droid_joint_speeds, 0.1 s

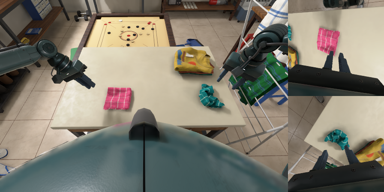R joints 108 63 -125 103 -89 65 -106, 459 -344 938, 10 2 -99, 58 81 7, 54. L joints 71 54 -89 81 111 -65 12, 491 248 881, -5 -49 -87, 7 86 -50, 18. Torso joints 436. Base. Head 0 55. Camera 101 0 1353, 57 0 -82, 0 -100 0

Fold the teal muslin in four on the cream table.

[-0.48, 0.18, 0.59, -0.05, -0.10, 0.22, 0.59, 0.51, 0.02, 0.01, 0.00, 0.02, 0.00, -0.01, 0.02, 0.84, -0.009, 0.000, 0.000, 0.00, 0.00, 0.00]
